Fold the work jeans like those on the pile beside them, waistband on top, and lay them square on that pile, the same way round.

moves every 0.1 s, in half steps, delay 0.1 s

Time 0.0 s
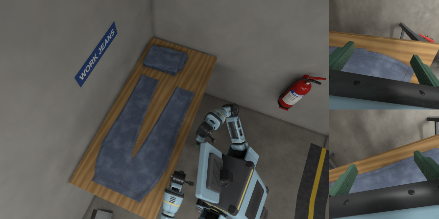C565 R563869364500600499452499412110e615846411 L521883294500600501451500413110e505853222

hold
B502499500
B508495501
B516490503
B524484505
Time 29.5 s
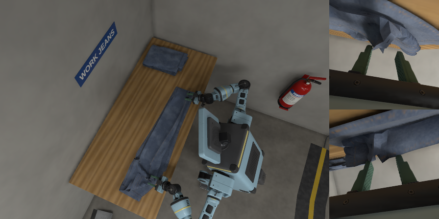C565 R548925481419548534461500408045e665891487 L473923304419548534461500408046e553891217

R516496495495500489500 L515494493495500489500
R521492491495500486500 L521490491495500486500
R524488490495500486500 L524488488495500486500
R524486490495500486500 L519486487494500488500
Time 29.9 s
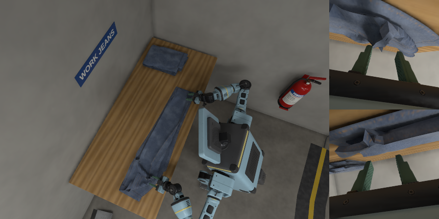C565 R551924480423554532461500408045e667891487 L477921303423555533461500408046e554891216

R522484494493502485505 L515484489494498488505
R516482495490506483500 L514484491493498483500
R512480497490508480506 L513482492491500479510
R512474497488508479500 L510476493489500477500
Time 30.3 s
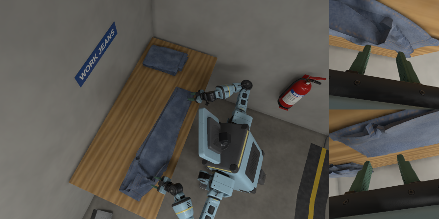C565 R556921479430564531460500409050e667890486 L481918300429564530462500408051e555890216

R512470497486508478505 L509472491489500477505
R512464497486510478500 L508468489489500477500
R511458495488510479505 L508464489490500476505
R511452495488508479500 L505460489490500476500
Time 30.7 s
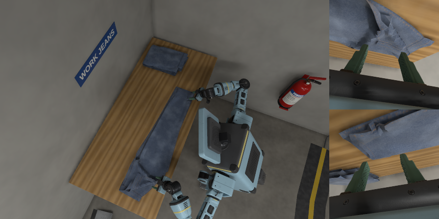C565 R558914478443577529454499411060e660888489 L483912298441577525461500408061e550888218

R510450497489508477505 L504456491489500477505
R510446497489510477500 L503452490489500477500
R508446496488508479500 L503452490491498479500
R504466498492506487500e472478502 L502470494494498488500
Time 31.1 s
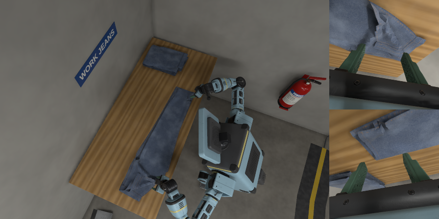C565 R561903477459588525448500415070e650883491 L484903296456588519461500408071e542885223

L500490497498500496500
hold
R500500500
hold
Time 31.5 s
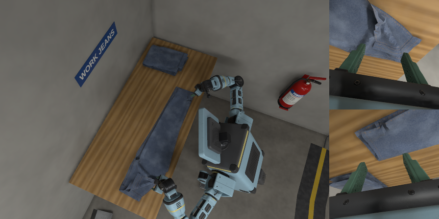C565 R561899477465591523446500416070e646880491 L485899295461591517461501408071e539884226

hold
R499500502
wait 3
L492500504495506496500
L484502508493514493497e482488519
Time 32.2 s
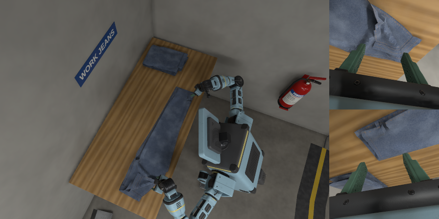C565 R561899477465591523446500416070e646880491 L485899295461591517461500408071e539884226

L479504509491518491500
L478504506491518491500
L477508508491518489500
L476508510489520487497
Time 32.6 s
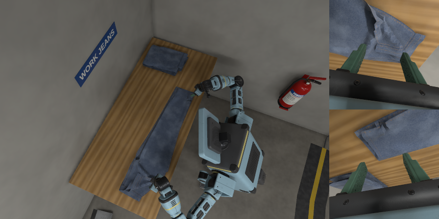C565 R561899477465591523445500416070e646880491 L480900297470594515449498414068e535882230

L474510508487524488500
L473512510487524488500
L473516510488524486500
L473516510488526486496
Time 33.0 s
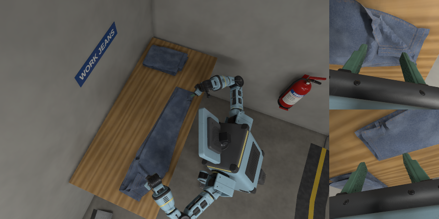C565 R561899477465591523445500416070e646880491 L474902299482598511435496424065e528881237

L473516510488526486500
L473518510486526485500
L473520510485526487500
L473520510487528488500
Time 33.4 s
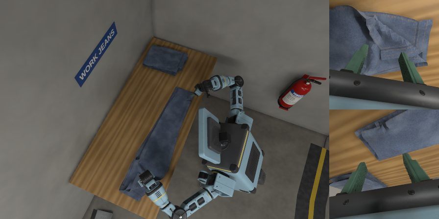C565 R561899477465591523445500416070e646880491 L468906301495600504420499439061e521880246

Re500502500 L473522510485528489500e480486542
L474526508483528493497e483482540
L474528508484526495500e483488540
L475532507485526497500
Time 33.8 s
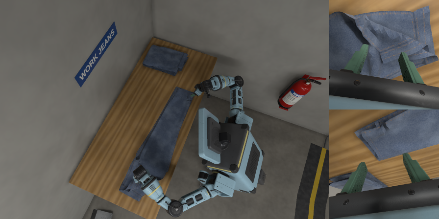C565 R561899477465591523445500416070e646880491 L462911303502600493409499458058e516878255

L476534505485524497500
R500500500 L478534506486524495500
L481534506488522496500
L484532505490520497500
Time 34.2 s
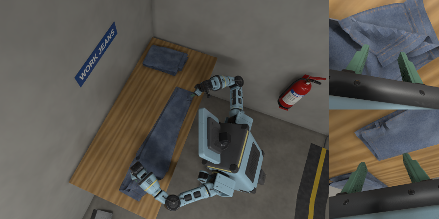C565 R561899477465591523445500416070e646880491 L457918304504598482403499475058e512878263

L485530507490518497500
L486526505490516497500
L492516504
hold
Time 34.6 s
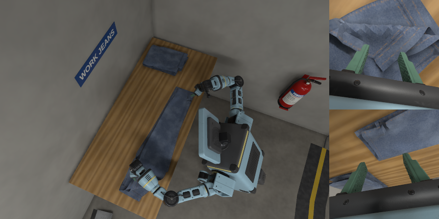C565 R561899477465591523445500416070e646880491 L454925305503597474401500487058e510881269

L500500500
hold
hold
L498504499
L498510499
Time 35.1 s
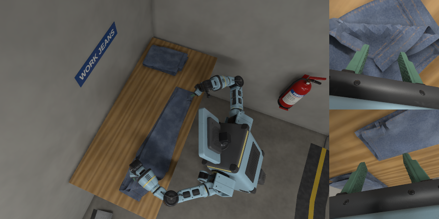C565 R561899477465591523446500416070e646880491 L454925305503597474401500487058e510881269

L498512499
L498512499
L498512499
L498512499
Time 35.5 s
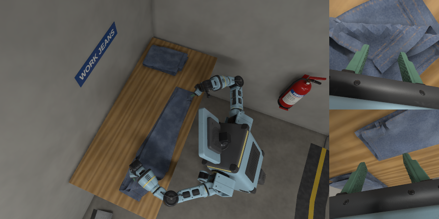C565 R561899477465591523445500416070e646880491 L454927305503597474401500487058e510882269

L497510500500502500500
L497510500
L498510499
L498512499
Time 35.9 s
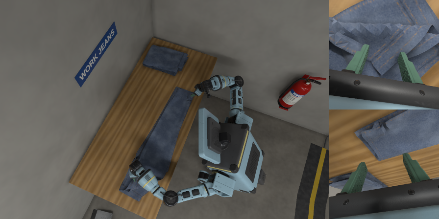C565 R561899477465591523445500416070e646880491 L453929305503597474401500488058e510883269

L500512500
L500512500
L500510500
L500512500
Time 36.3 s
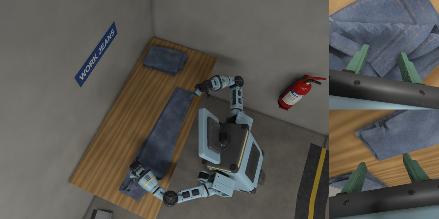C565 R561899477465591523445500416070e646880491 L453932305503597474401500488058e510884269

L500512500
L500512500
L500510500
L500512500e500498500
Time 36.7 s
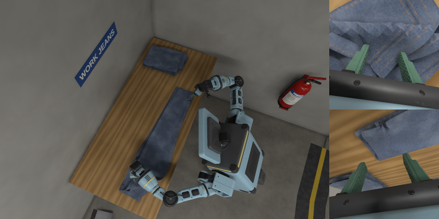C565 R561899477465591523445500416070e646880491 L453934305503597474401500488058e510885269

L500512500
L500512500
L500514500
L500498500
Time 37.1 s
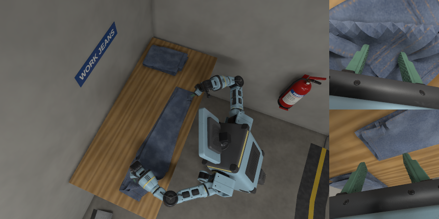C565 R561899477465591523446500416070e646880491 L453936305503597474401500488058e510885269

hold
hold
hold
hold
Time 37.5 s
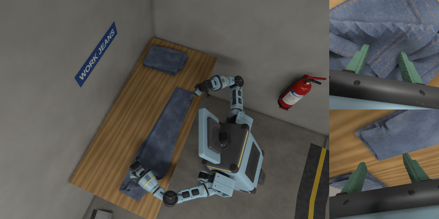C565 R561899477465591523445500416070e646880491 L453936305503597474401500488058e510885269

hold
hold
L500504500
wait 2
L500502500500500500492
L500504500
hold
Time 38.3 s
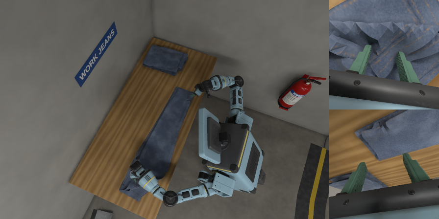C565 R561899477465591523445500416070e646880491 L453936305503597474401500488050e510885269

hold
L498504499500500500492
hold
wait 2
L501504498500500500492
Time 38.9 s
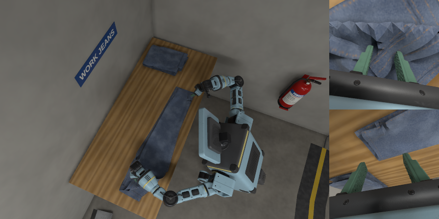C565 R561899477465591523445500416070e646880491 L453936305502597474401499488043e510885269

hold
hold
hold
L498504499498500499493
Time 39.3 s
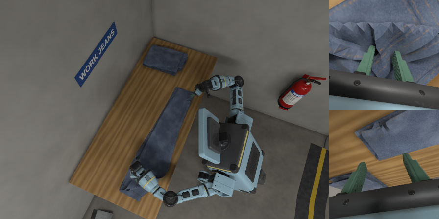C565 R561899477465591523445500416070e646880491 L453936305502597474401499488035e510886269

hold
hold
L501504498
L501504498500500500491
